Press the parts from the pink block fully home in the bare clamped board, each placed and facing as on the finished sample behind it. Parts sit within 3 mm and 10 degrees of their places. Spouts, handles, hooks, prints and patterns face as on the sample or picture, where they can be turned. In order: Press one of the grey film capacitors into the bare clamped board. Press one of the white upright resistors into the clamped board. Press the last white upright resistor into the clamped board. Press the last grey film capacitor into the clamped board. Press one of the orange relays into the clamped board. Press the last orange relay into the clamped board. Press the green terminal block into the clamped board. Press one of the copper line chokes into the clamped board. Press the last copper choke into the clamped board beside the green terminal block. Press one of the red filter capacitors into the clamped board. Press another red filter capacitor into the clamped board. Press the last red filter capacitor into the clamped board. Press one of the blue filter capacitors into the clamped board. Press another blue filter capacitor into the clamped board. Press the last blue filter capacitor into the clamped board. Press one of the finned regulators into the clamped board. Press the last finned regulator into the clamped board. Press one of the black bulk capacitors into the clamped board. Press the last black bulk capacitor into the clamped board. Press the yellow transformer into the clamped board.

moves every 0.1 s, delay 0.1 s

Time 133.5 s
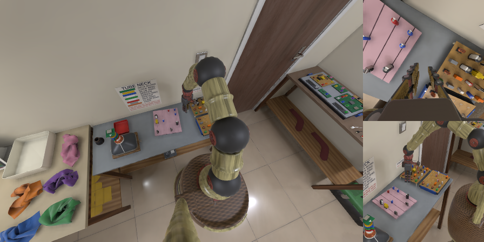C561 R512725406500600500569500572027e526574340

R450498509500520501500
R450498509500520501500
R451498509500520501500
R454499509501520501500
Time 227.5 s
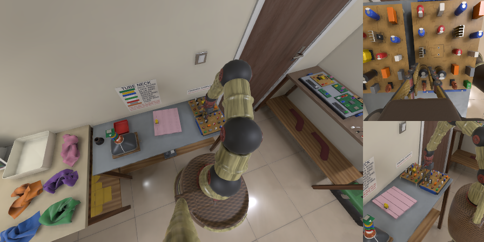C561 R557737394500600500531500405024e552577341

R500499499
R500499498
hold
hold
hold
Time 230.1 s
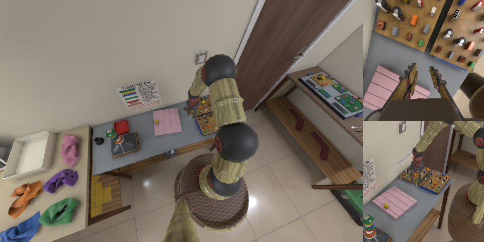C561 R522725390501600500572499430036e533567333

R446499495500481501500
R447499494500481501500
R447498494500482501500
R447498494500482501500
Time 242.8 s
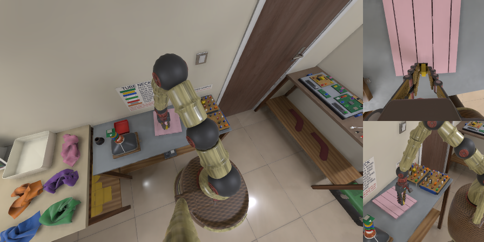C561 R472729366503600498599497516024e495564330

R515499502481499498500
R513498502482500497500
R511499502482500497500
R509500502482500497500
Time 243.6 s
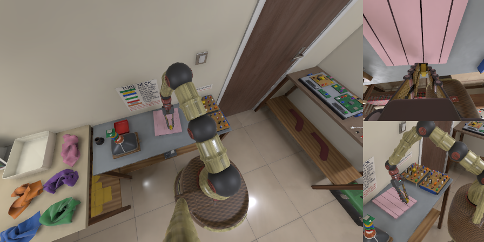C561 R480731367510583446598500517024e501587349

R502512500494500499500
R502506499498500500500
hold
hold
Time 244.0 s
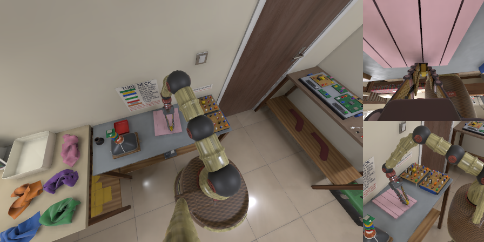C561 R481736367512576436598500518024e500599353

hold
hold
hold
R500500499
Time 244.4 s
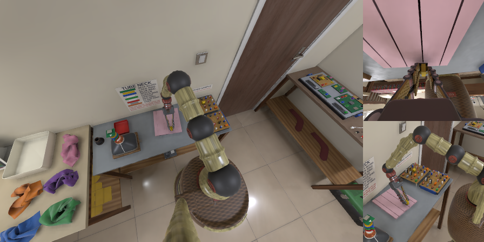C561 R481736367511576436598500518024e500599354

R500501499
R500502499
R501502499
R501502499
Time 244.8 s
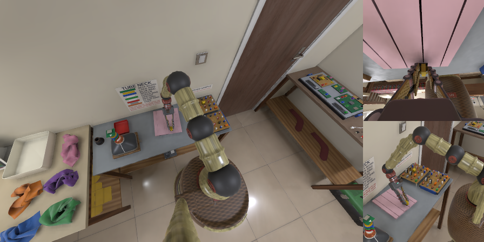C561 R481737367512576436598500518024e500599354

R501503499
R501503500
R501502499
R501500499
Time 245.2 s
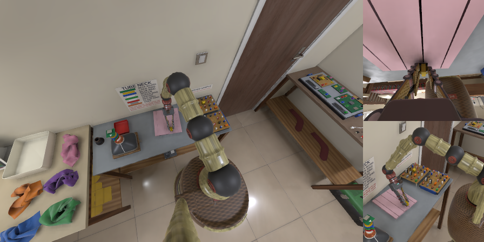C561 R481739367512576436598500518024e499601354

hold
hold
R501498499500500500513
hold
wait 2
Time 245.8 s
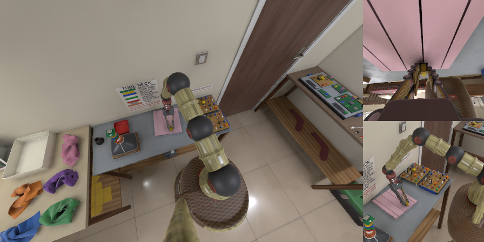C561 R481739367511576436598500518024e499601354

hold
hold
hold
hold
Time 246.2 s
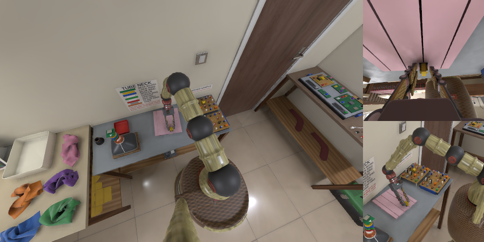C561 R481739367511576436598500518037e499601354

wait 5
R501498499502500501500
R501496499505500501500
R502494498510500502500
R502492497514500503500
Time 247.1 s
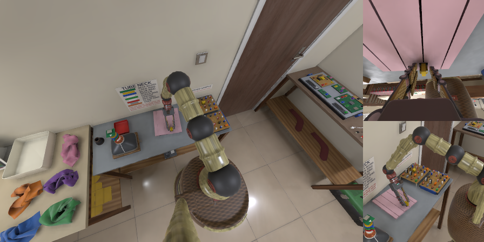C561 R481739367511578439598500518037e500599353

R501490497516500503500
R501491497517500503500
R501491497517500503500
R502491497517500503500
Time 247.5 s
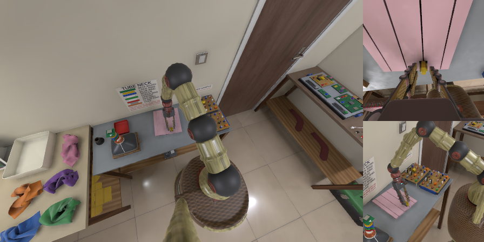C561 R481736366507590458598500517037e500583346

R502492497517500503500
R502492497517500503500
R501492497516500503500
R501492497515500503500
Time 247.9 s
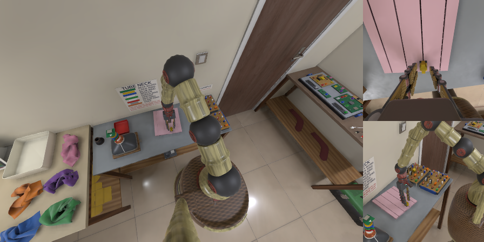C561 R481733366503598482598500517037e501570338

R501494498511500502500
R501496498506500501500
hold
R501498499501500500500
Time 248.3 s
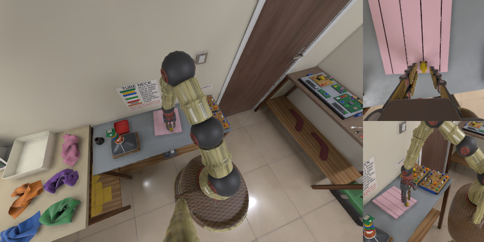C561 R481731365500600499599500517037e501564333

hold
hold
hold
hold
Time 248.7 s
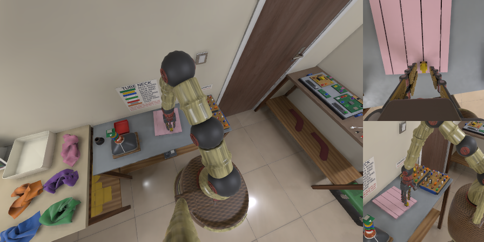C561 R481731365500600500598500517037e501564332

hold
R502503499
R502508499
R502513499
R501515499
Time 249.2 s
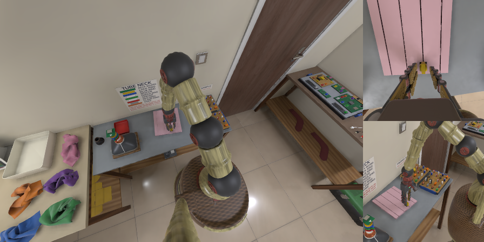C561 R481734365500600500598500517037e500565333

R501513499
R501510499500500500463
R501506499
R501503499
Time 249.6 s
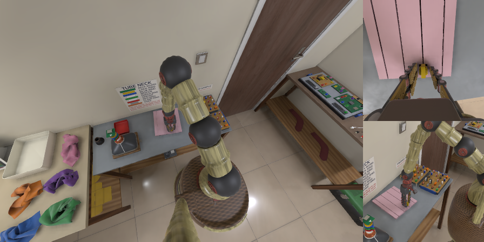C561 R481740365500600499599500517037e498570336

hold
hold
hold
hold
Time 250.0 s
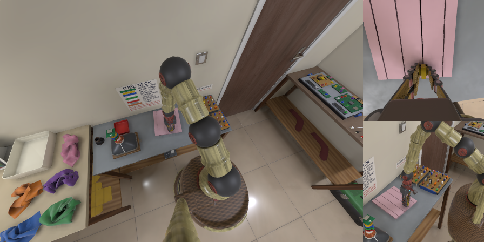C561 R481740365500600499599500517024e498571337

hold
R501494499
R501486499
R501472500
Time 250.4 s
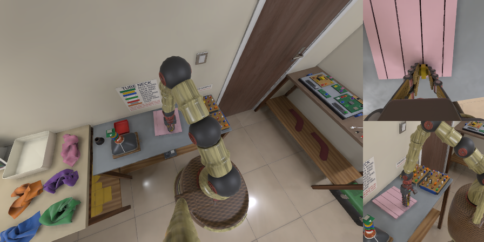C561 R481739364500600499599500517023e498571336

R503461500500499500500
R511463502500495500500
R522473504500490500500
R536486508500483500500
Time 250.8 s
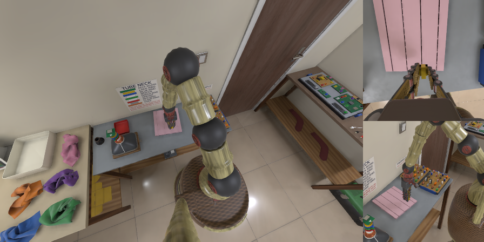C561 R484726365500600500597500522023e503560331

R546494511500477500500
R552498512500473500500
R553499512500472499500
R554499512500471499500
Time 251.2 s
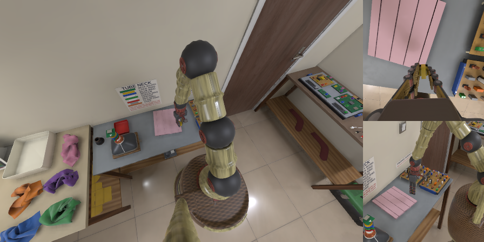C561 R504723370499600499584501554023e516557333

R553498512501471499500
R553498512501471499500
R554498512501471499500
R554499513500471499500
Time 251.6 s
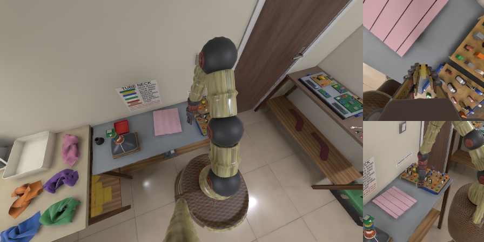C561 R526724375499600499553501584023e530556337

R553499513500471499500
R553499513501471499500
R553498513501471499500
R553498513501471499500
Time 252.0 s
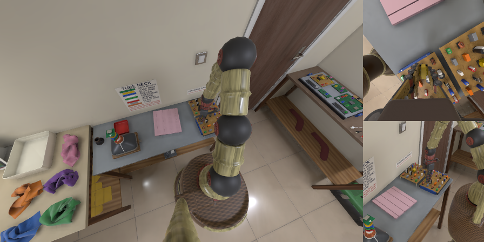C561 R548724380499600500513501599023e545558339

R552498512501472499500
R546501511501476499500
R537505508500481499500
R522515505500489499500
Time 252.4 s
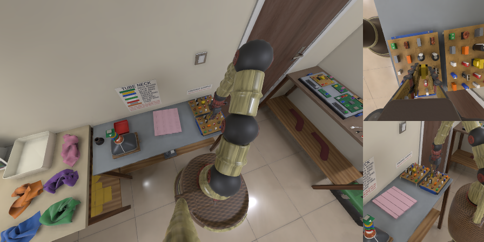C561 R569724385499600500475500597023e559560340

R509523503501495499500
R501522500
R499513499
R499504499
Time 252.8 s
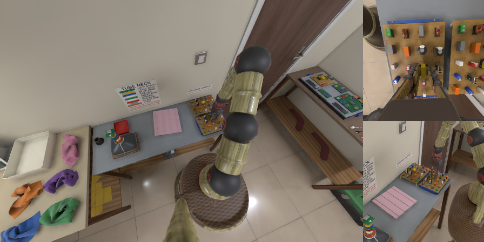C561 R573733386500600500468500595023e564567344

R500500498500500500500
hold
hold
R499498500
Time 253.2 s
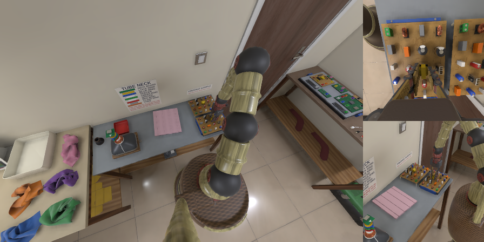C561 R573734386500600500468500595023e564568345

hold
R498498499
R497498499
hold
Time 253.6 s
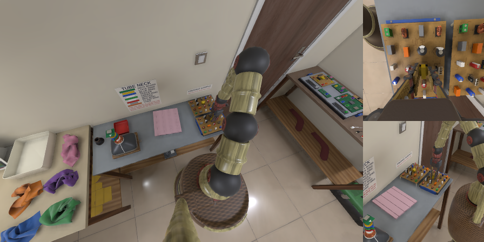C561 R573734386500600500468500595023e564569345

hold
hold
R500500499
R500502499
R500503498
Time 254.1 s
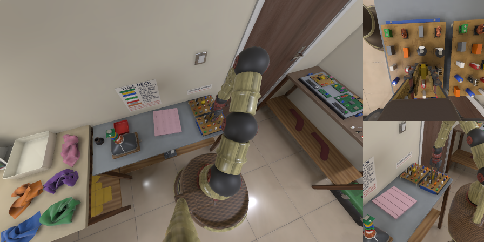C561 R573734387500600500468500595023e563569346

R499504499
R499505499
R499506498
R498509498
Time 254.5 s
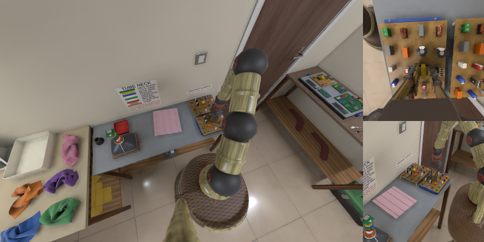C561 R573736387500600500468500595023e564570347

R498508497
R498510497
R498512496
R498513496
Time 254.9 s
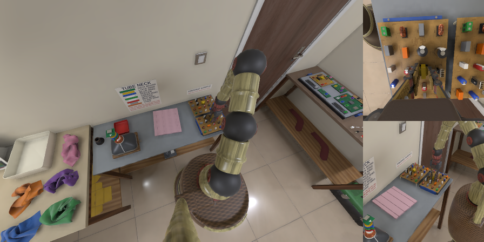C561 R573738388500600500468500595023e564572349

hold
hold
R498508498
R498503499
R498501500
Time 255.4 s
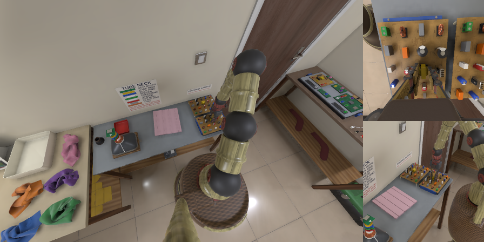C561 R573738388500600500468500595023e564572349

R498499500
R498498500
hold
hold
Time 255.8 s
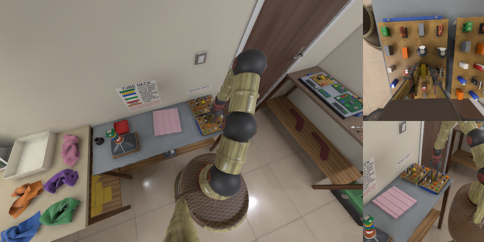C561 R573738387500600500468500595023e563571348

R498499501500500501510
R498500501500500501508
hold
hold
hold
